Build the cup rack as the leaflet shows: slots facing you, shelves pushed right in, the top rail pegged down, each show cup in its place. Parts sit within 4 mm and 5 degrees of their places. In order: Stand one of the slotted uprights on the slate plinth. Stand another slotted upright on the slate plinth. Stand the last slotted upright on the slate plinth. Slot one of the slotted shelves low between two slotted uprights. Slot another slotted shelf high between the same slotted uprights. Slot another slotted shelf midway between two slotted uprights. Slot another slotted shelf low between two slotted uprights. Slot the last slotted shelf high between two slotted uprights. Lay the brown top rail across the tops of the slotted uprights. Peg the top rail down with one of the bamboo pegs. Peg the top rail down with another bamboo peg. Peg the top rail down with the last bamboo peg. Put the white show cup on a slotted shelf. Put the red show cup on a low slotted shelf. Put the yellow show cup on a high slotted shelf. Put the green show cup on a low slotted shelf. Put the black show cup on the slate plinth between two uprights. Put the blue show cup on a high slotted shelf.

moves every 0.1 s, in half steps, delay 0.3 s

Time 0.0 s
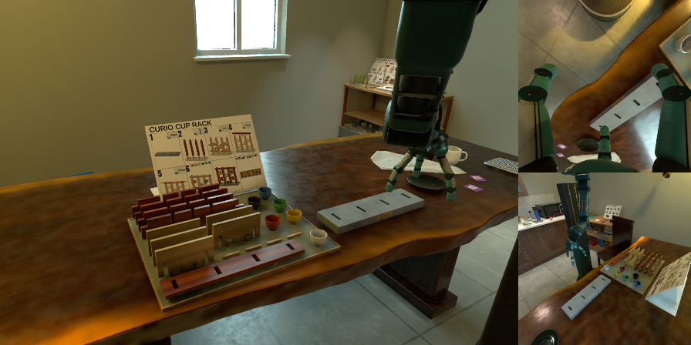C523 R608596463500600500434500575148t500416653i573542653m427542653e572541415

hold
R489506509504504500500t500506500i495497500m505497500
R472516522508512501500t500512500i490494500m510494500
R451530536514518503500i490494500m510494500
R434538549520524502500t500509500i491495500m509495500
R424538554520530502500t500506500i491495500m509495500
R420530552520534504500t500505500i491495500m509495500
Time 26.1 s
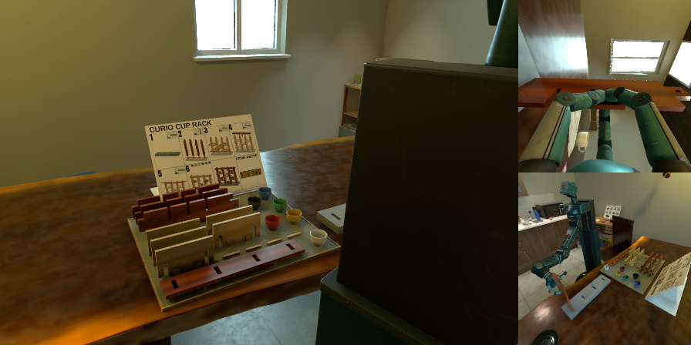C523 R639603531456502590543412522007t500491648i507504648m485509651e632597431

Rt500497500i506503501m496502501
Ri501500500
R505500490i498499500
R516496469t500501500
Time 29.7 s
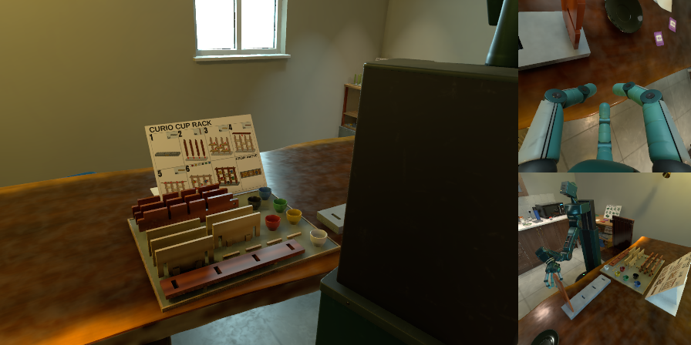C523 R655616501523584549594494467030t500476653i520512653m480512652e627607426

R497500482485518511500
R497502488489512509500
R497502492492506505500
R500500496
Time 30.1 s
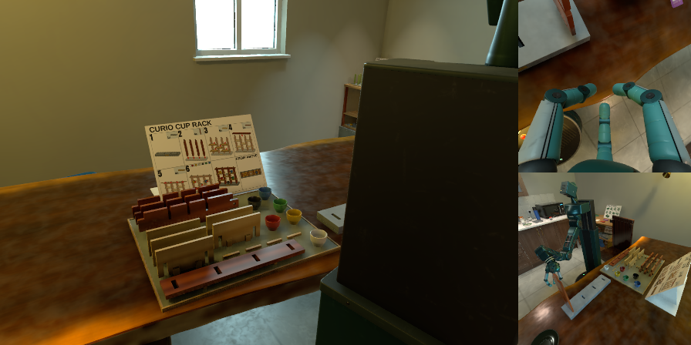C523 R654617496520592534588499452030t500476653i520512653m480512652e628605427

hold
hold
B500500502
B501500508
B503500518
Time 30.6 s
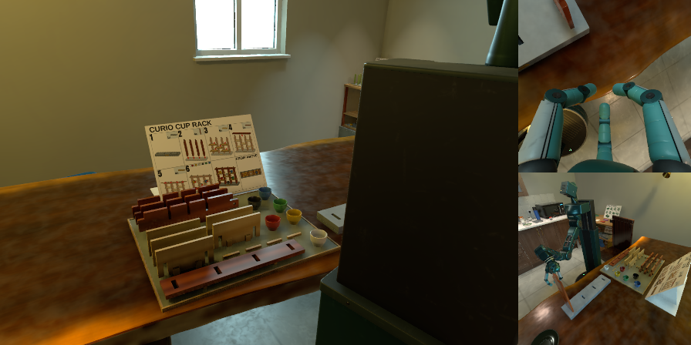C523 R654617495519594530586499450030t500476653i520512653m480512652e628604428

B504500528
R498502502 B505500536
B506500544
B508500552
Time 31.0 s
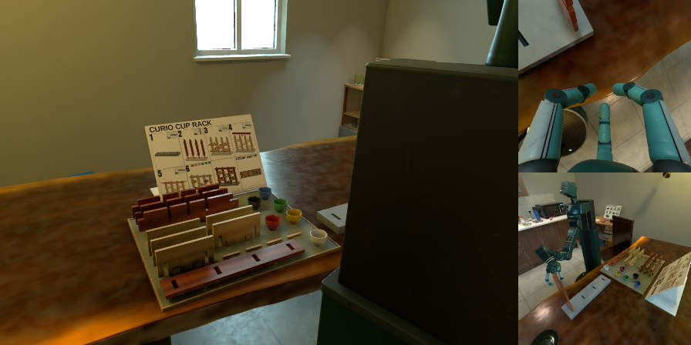C523 R650617498518593531588499453030t500476653i520512653m480512652e625604431

B509500559
R498500502 B509501565
B510501571
B511501575
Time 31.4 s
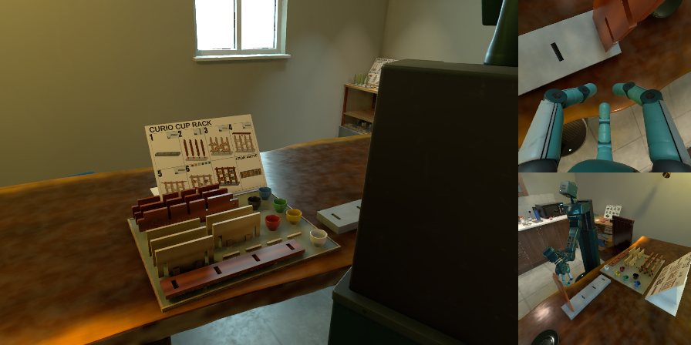C523 R631617510513593533594499465030t500476653i520512653m480512652e616605441

B511501578
B512501581
B512501582
R498500500 B512501582
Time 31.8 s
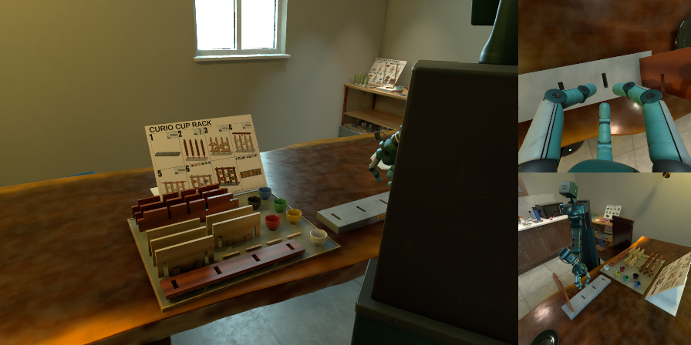C523 R600617522506593535599499486030t500476653i520512653m480512652e599605452

B512501581
B512501580
B511501576
B510501572
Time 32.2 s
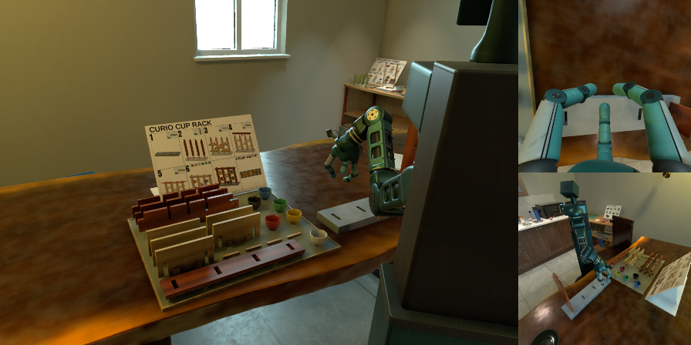C523 R562617528497594535599499511030t500476653i520512653m480512652e579605460

B509501567
B509501563
R502500500 B508501556
B507501548
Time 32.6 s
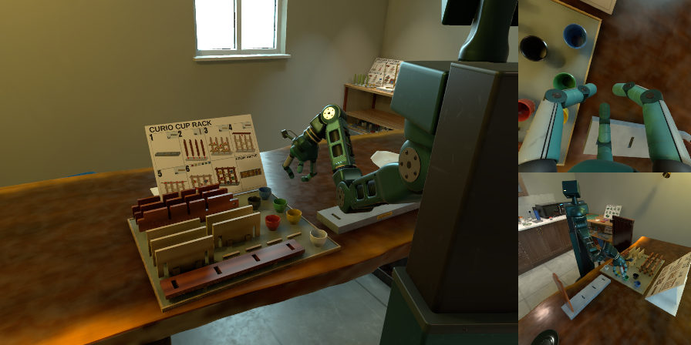C523 R527617526490594534594499533030t500476653i520512653m480512652e559605462

B506501539
R502498500 B505501531
B503500523
B501500514
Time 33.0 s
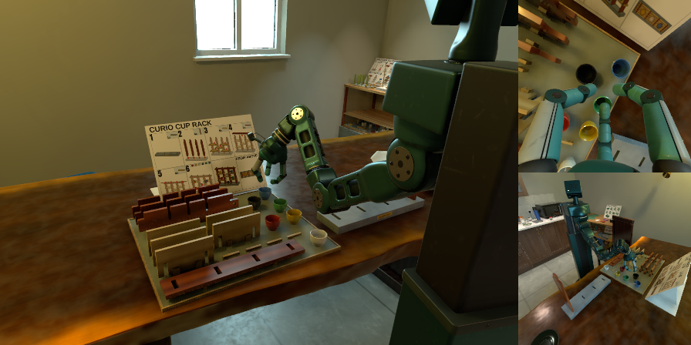C523 R503617519484594532588499548030t500476653i520512653m480512652e546605461

R504500502
hold
hold
R500500500
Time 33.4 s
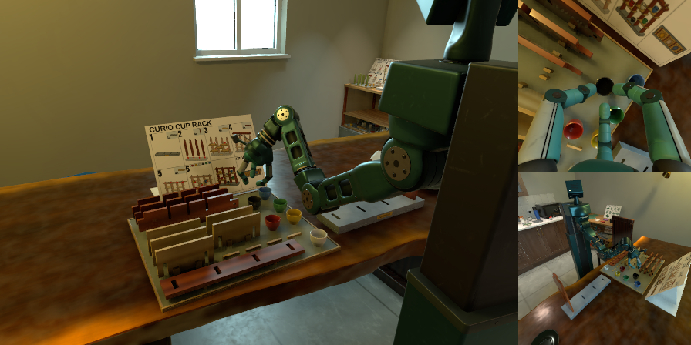C523 R495617515482594531585499553030t500476653i520512653m480512652e542604461

hold
hold
R475498494494508500500
R449496488488518501500
R426494479482524499500
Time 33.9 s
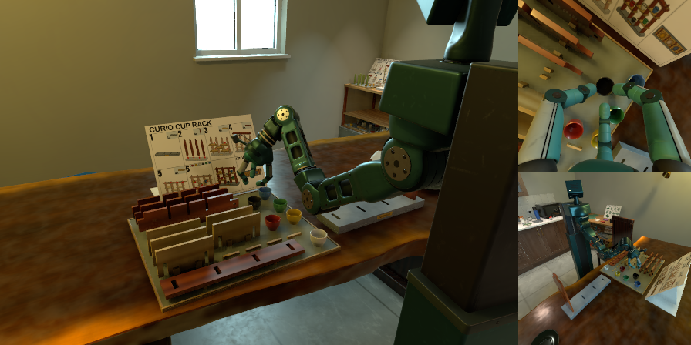C523 R496617515482593531585499553030t500476653i520512653m480512652e543605461

R416494472480528498500
R413490468478530498500
R415488466478530498500
R417488464478530498500
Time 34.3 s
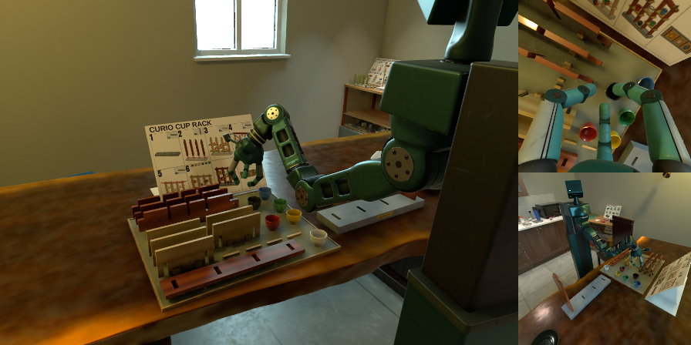C523 R484616512486596523591503540030t500476653i520512653m480512652e534599460

R417488462480530500500
R421488462482530499500
R429490463484528499500
R446492470486522499500
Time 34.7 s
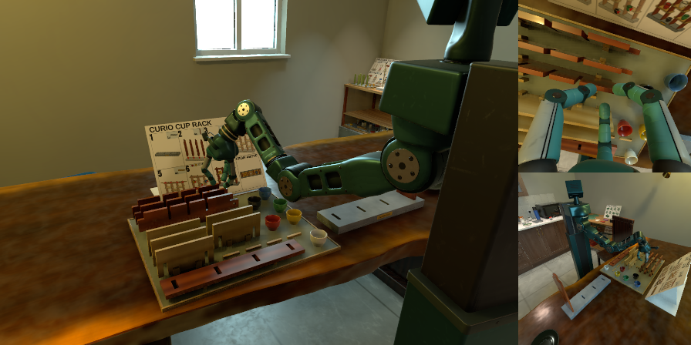C523 R466614504493599508598506518030t500476653i520512653m480512652e522590458

R462494479490514501500
R481496489
R494498498500502502500
hold
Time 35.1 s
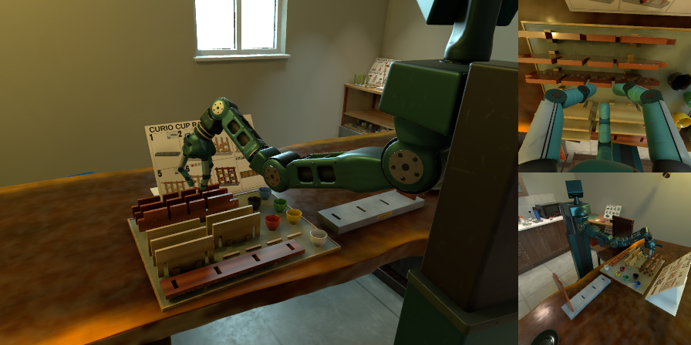C523 R452612497495600497600505499030t500476653i520512653m480512652e515583455

R502500500500500500500
hold
hold
hold
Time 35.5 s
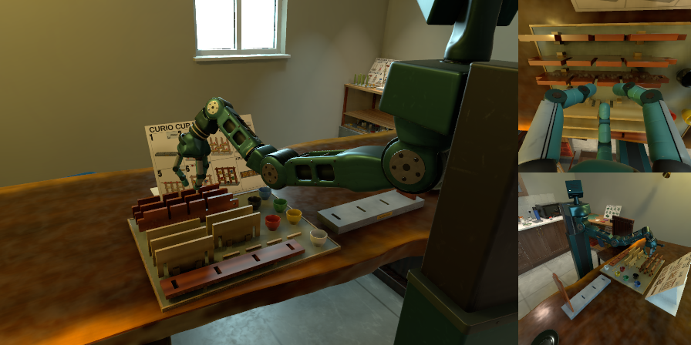C523 R451612496494600497600506497030t500476653i520512653m480512652e515583455

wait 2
R498518500
R498538498
R498552498
R498554498
R498546498
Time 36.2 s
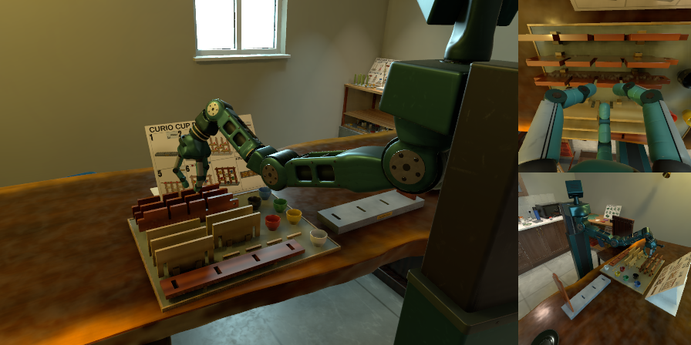C523 R451616496494600497600506497030t500476653i520512653m480512652e515584455

R500536498
R500530500
R500526500
R500516500
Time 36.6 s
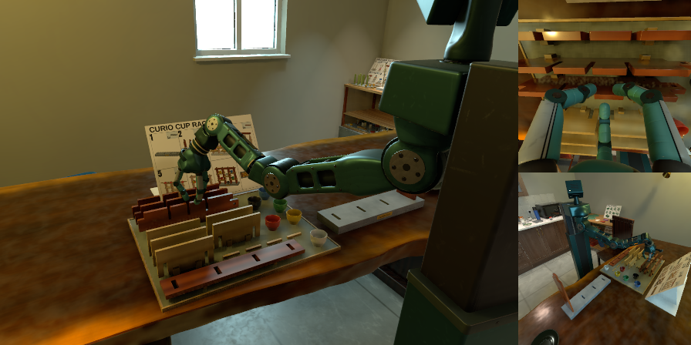C523 R450626496494600497600506497030t500476653i520512653m480512652e516589453

R500506500
hold
Rt500503500i497498500m501499501
Rt500509500i492496500m506496501
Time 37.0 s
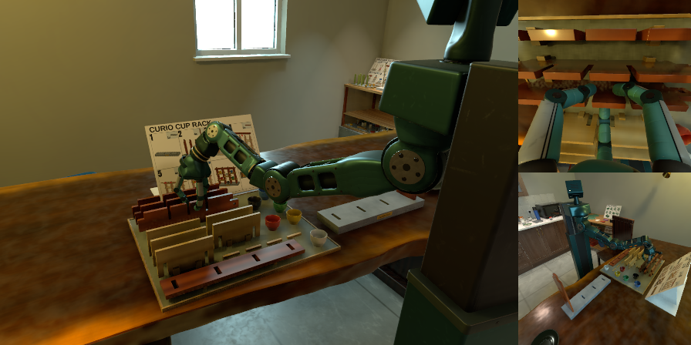C523 R450630496494600497600506497030t500476653i520512653m480512652e517590453

Rt500512500i490494500m510494500
Rt500505498i494496497m506496497
Rt500514493i481489489m519489489
Rt500522486i473484479m529483478
R500496500t500526484i470482475m534480472
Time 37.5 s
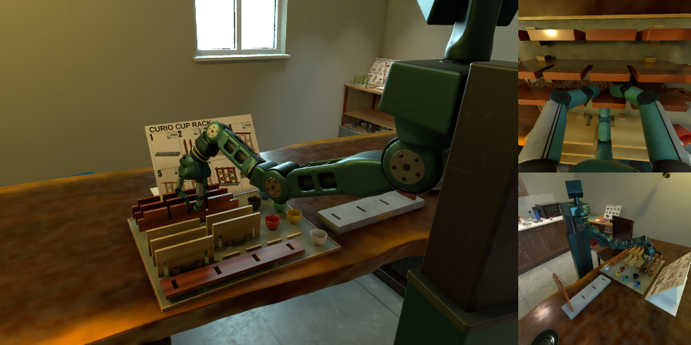C523 R450629496494600497600506497015t500485653i513508653m485508653e517591452

R500480500i473484477m538478467
R500460500i473485477m539478466
R500444500t500518487i473486477m536479469
R502432502t500518488i474486478m536479470
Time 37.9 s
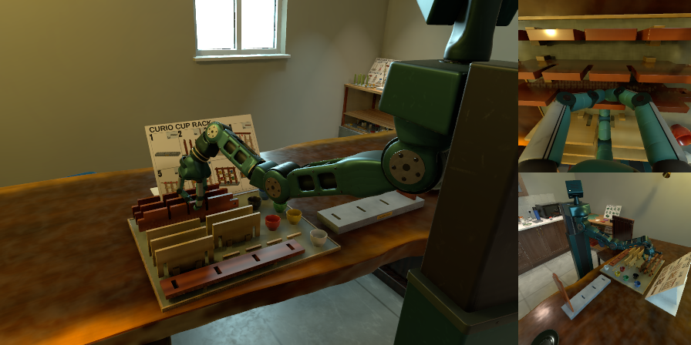C523 R450629496494600497600506497004t500494648i506504649m485508652e516590453

R511416507502496502500t500519486i473484475
R523410516508494501500
R545422533518488503500
R566442547526484502500
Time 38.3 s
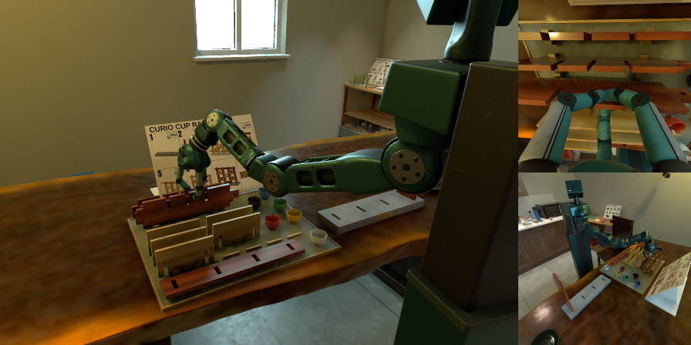C523 R450617496494600497600506497004t500494648i506504649m485508652e515584455

R578458554530484502500
R581462558530484504500
R583468558530484502500
R585470558530486502500
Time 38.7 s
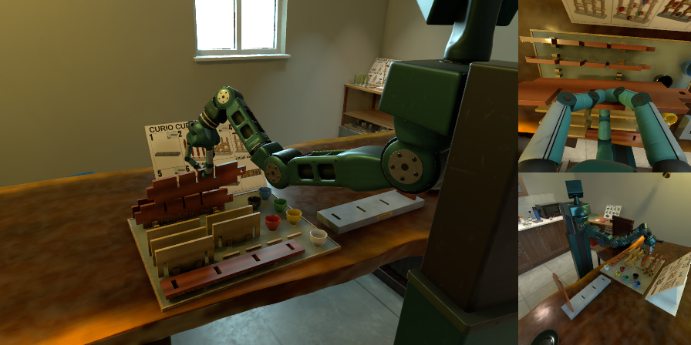C523 R461602504492599512599507508003t500494648i506504649m485508652e520585459

R586474556530486502500
R588478556530488500500
R588482554530488498500
R590482553530488498500
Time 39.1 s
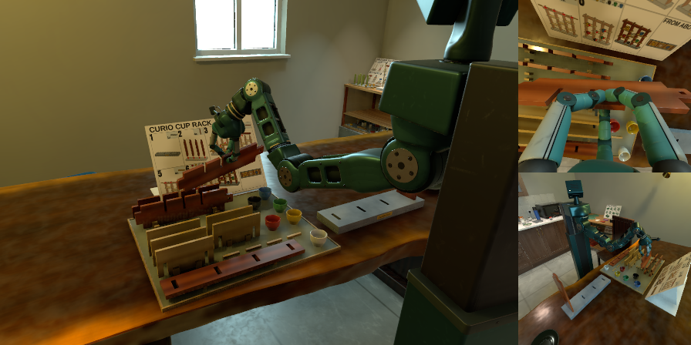C523 R479595517487593533598506520003t500494648i506504649m485508652e530590464

R592486549530490498500
R596488545530490498500
R597492543532490496500
R597492541532490494500
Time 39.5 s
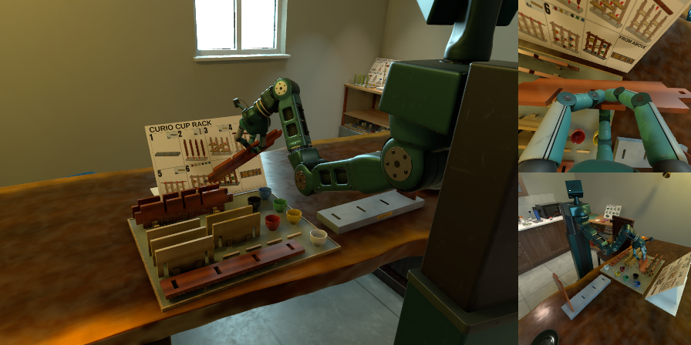C523 R498591529484584552595500530003t500494648i506503649m485508652e543595468

R599496535529490492500
R601498531529492492500
R602500526529492490500
R604500522529490488500
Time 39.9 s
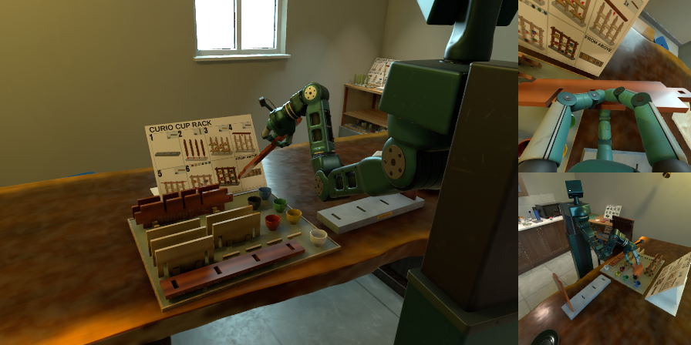C523 R519589539482570569592488536003t500494648i506503649m485508652e557601468

R606502518527490486500
R605502514527492486500
R607502510527492484500
R607502504525490482500
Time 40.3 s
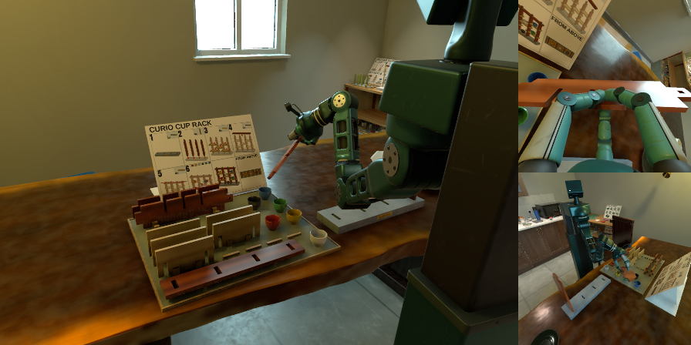C523 R541588545481555581588473539003t500494648i506503649m485509652e571606466

R600502500521490480500
R592500497519492481500
R572500497515492485500
R550500496509494489500
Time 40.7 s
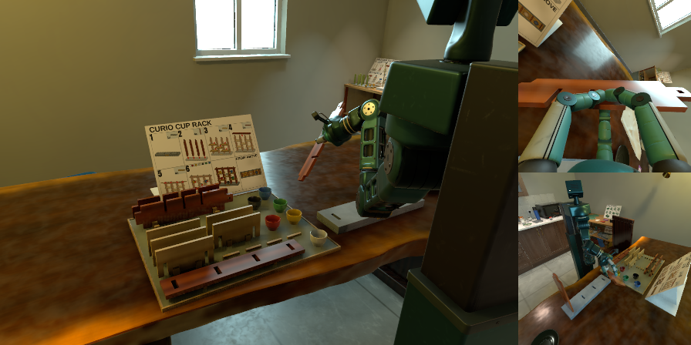C523 R564589547481541589581455538003t500494648i506503649m485509652e584610462

R526498498
hold
hold
hold
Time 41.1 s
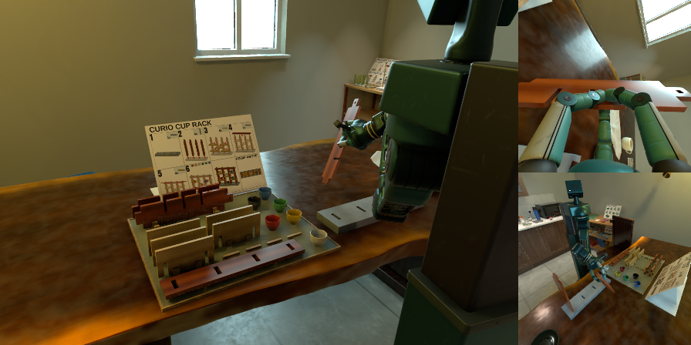C523 R578589546480535592574444538003t500494648i506503649m485509652e591610460

hold
R500500498502500500500 B499500500
B492500503
B480500509
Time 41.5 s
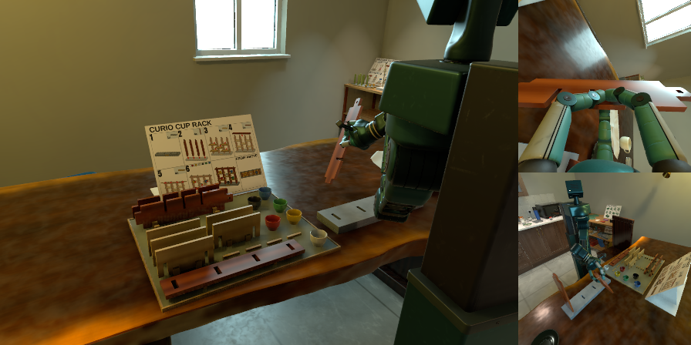C523 R579589546480535592574444537003t500494648i506503649m485509652e591610460

B465500515
B453499521
B445499524
R500494496 B441499525
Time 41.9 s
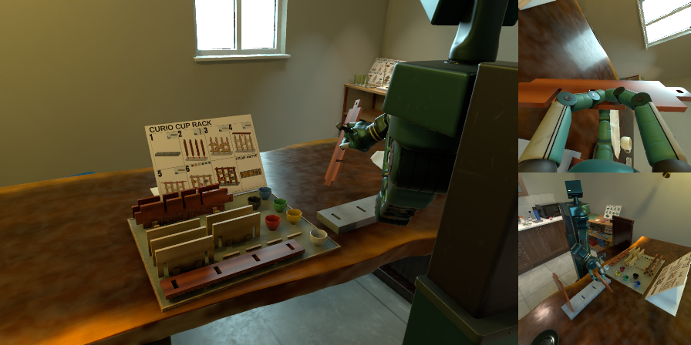C523 R577590539478535591573444539003t500494648i506503649m485509652e592610452

B440499525
B445498525
B453499521
B464499513
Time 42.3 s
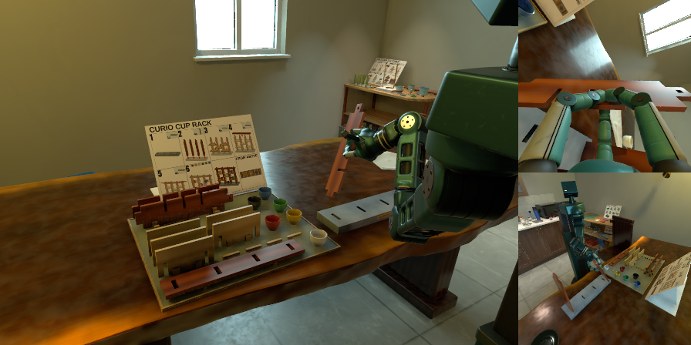C523 R574588515471534590570444544003t500494648i506503649m485509652e594610430

R500504504 B478500508
Rt500520486i472484474m537479469
hold
hold
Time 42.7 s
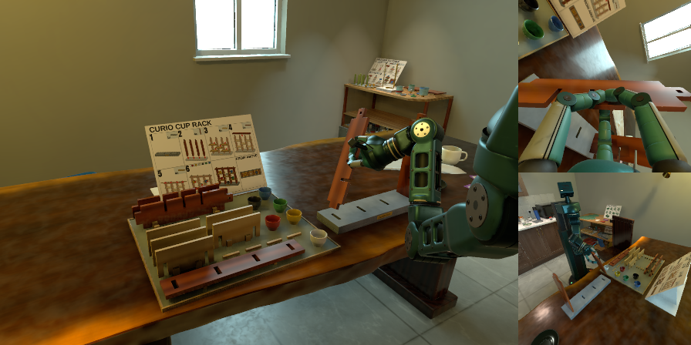C523 R572588498467534588568444547003t500494648i506503649m485509652e596610415

hold
hold
hold
R500498500
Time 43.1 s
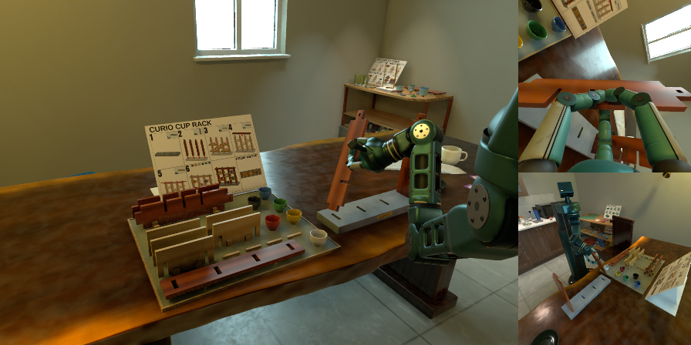C523 R572589499467534588568444547003t500494648i506503649m485509652e596610415

hold
hold
hold
R525500514510498497500
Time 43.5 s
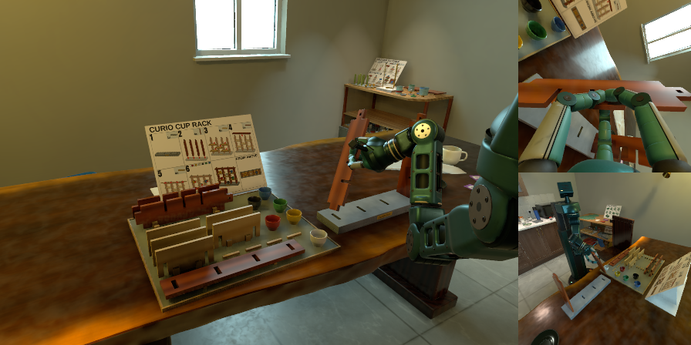C523 R572589499467534588568444547003t500494648i506503649m485509652e597610416

R551502532520496495500
R575502542523494490500
R590498545527490486500
R597494543529490484500
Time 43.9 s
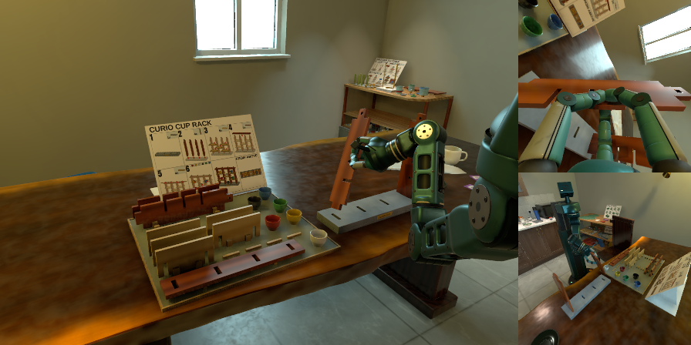C523 R577589502466529590566439544003t500494648i506503649m485509652e599610415

R599492539529490484500
R599494537529490482500
R595496533529492482500
R574504525525492484500
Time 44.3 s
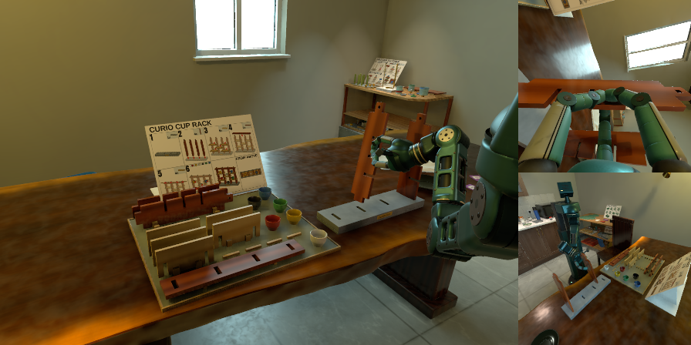C523 R597588512462514591555425535003t500494648i506503649m485509652e610605416

R549512516519494489500
R525524508512496493500
R508530501
R500522498
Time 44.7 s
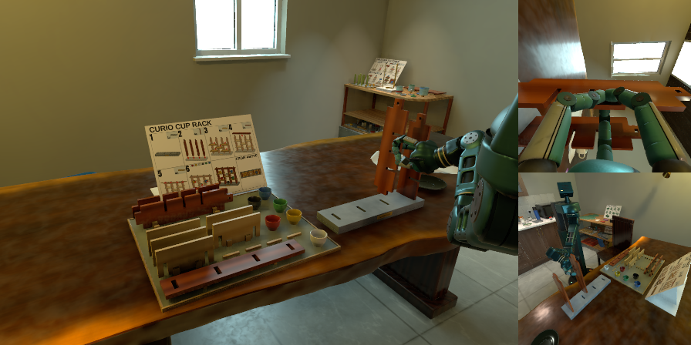C523 R613589518457502590544414524003t500494648i506503649m485509652e619600416

hold
R498498500500502500500
hold
hold
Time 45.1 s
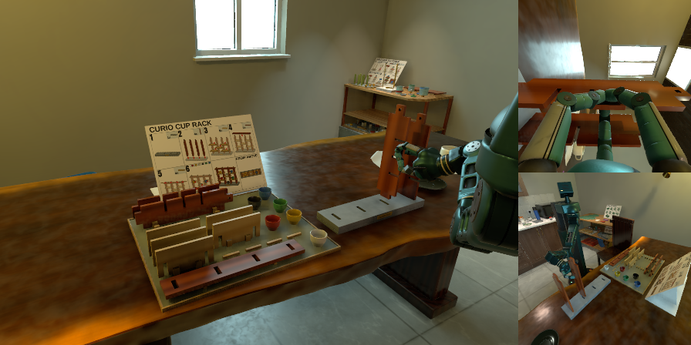C523 R615593518456501590543413522003t500494648i506503649m485509652e619601415

hold
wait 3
R500506498
R500514498
R500518498
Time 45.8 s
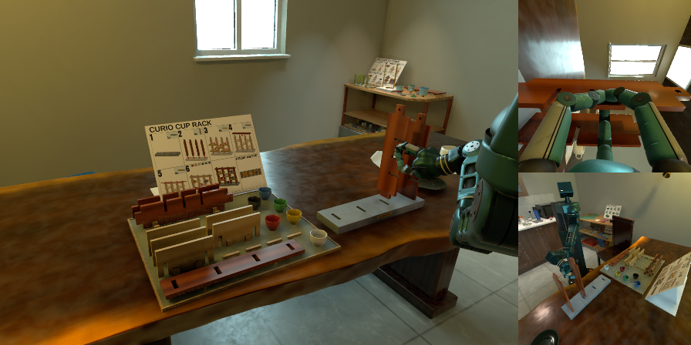C523 R614593518457502590543413522003t500494648i506503649m485509652e619601415

R500514498
R500508498
hold
hold
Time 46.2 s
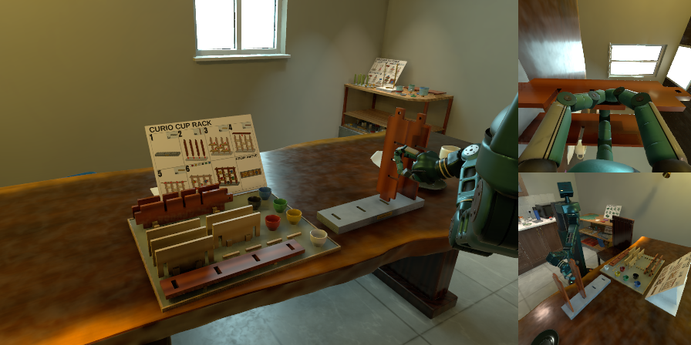C523 R614596518457501590543413522003t500494648i506503649m485509652e619603414

hold
R500498500
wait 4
R500500498
R498504498
R498510500
R498512500502498498500
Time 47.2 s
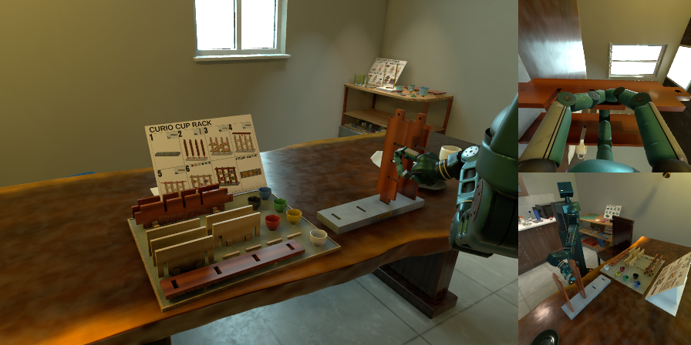C523 R615597518457501590543413522003t500494648i506503649m485509652e619603414

R500510500
R502510500500500500500
R500510498
R500510498
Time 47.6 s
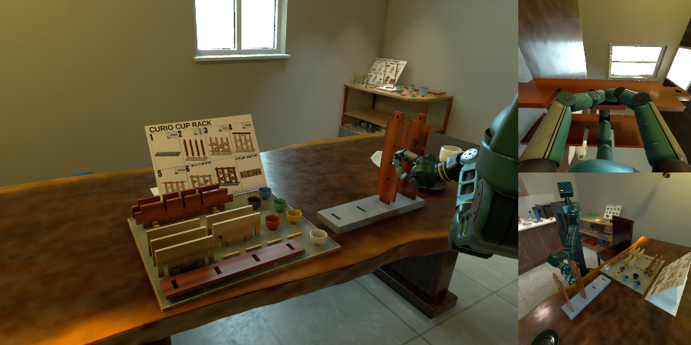C523 R614599518456501590542412522003t500494648i506503649m485509652e618603414

R500510500
R500510500
R500508498
hold
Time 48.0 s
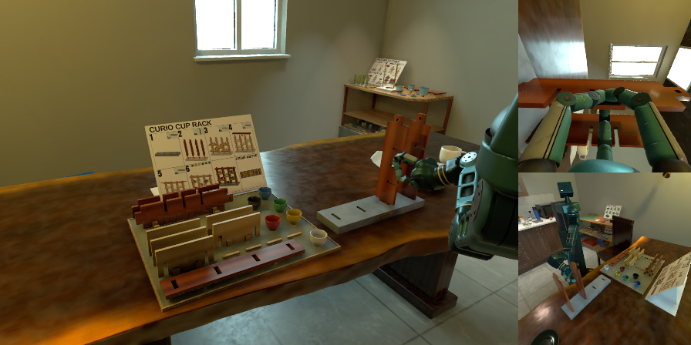C523 R614601518456502590543412522003t500494648i506503649m485509652e618604414

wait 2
Rt500516489i476486479m533481474
Rt500501497i492495492m518490488
Rt500483503i512507502m497502498
Rt500477505i519511504m490506501
Rt500476505i522513505m488507501
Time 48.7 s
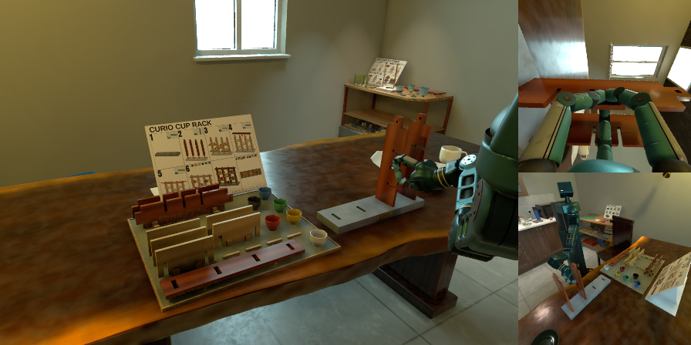C523 R614603518456502590543412522004t500494648i506503649m485509652e618605413

Rt500487502
Rt500497500i506503501m496502500
Ri499500500
R505500490t500502500i498499500
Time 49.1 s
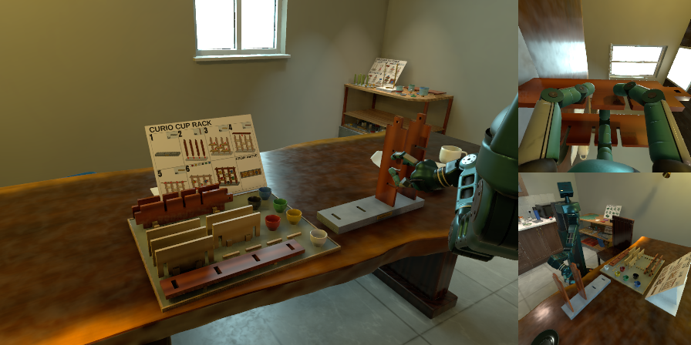C523 R614602518456501590543412522043t500469653i526515652m475515652e618604413

R516496471
R525494454
R530494446
R524494448496502502500t500505500i496497500m504498500
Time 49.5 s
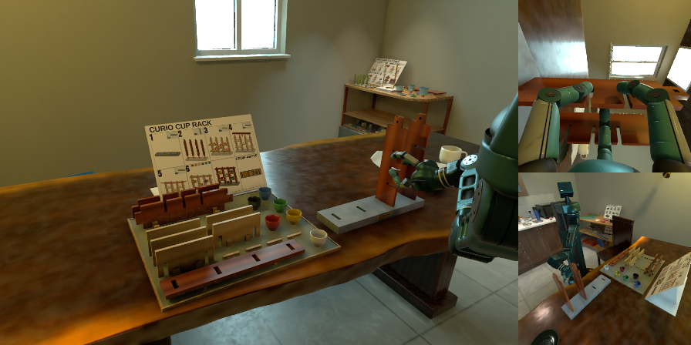C523 R616602515456501590543412522043t500470652i526515653m474515652e619606412

R513496453492506505500
R493502464484512507500t500505500i495497500m504498500
R472506480479518512500t500501500i499499500m501500500
R455508491475520516500t500506498i492495497m508495497
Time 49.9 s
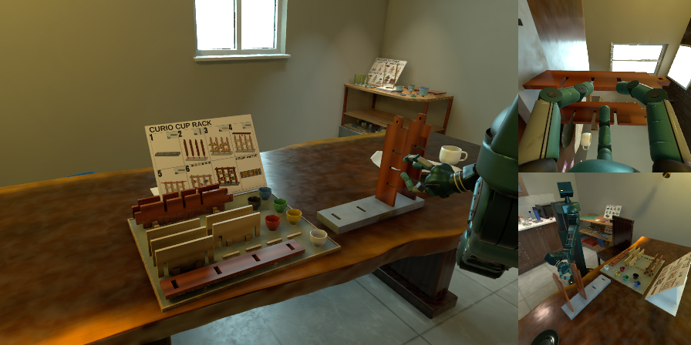C523 R621601504458504591545414524037t500474652i523513653m476514652e620612405

R447510494471522516500t500501500i499499500m501499500
R445510494471522516500t500504499i495497498m505497499
R442510496471520516500t500498501i503502501m498501501
R440510499471520516500i502501501m499501501
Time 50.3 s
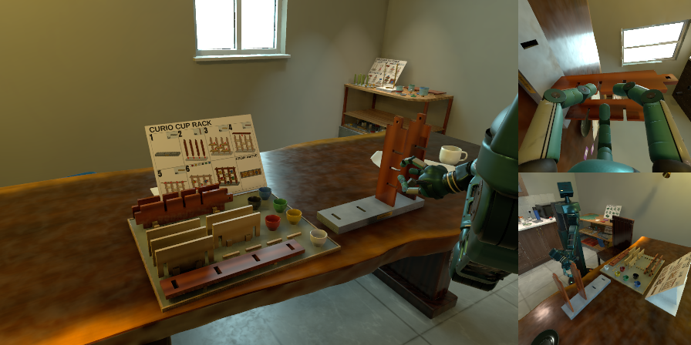C523 R613603501471517594557424531025t500479651i518510651m481511651e614616403

R436512499471520516500
R434512499471520516500
R432510497471518514500
R432510497471518514500
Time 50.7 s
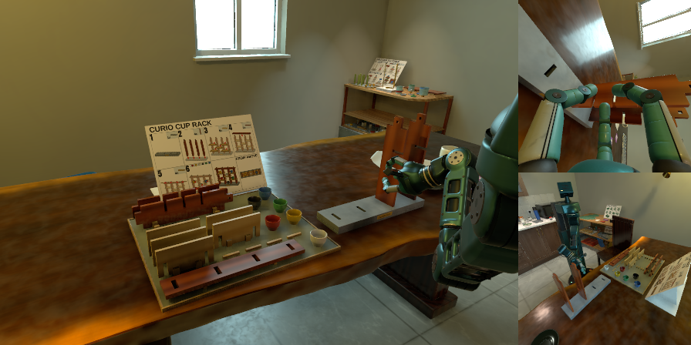C523 R600606500483535592571439536029t500477652i520511652m480511652e606618406

R430510497469520516500
R430508497469522514500
R429508495471520514500
R429508493471520514500
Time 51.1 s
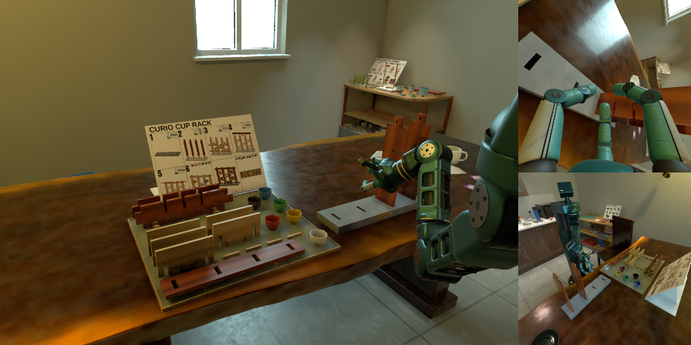C523 R586609499491553584582456536029t500477652i520511652m480512652e597616410

R429506493471522514500
R429506491471522512500
R427504489471522512500
R427504489471522512500
